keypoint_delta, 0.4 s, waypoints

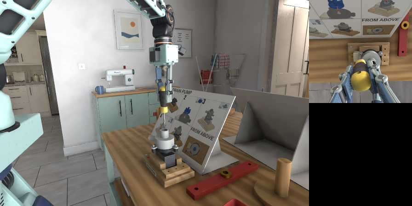R 33 106 642, 0 100 0, 64 0 -77, 30. Base. Camera 374, -1 20 98, 100 4 0

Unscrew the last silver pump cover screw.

R500495497536500504465500498 B500500500
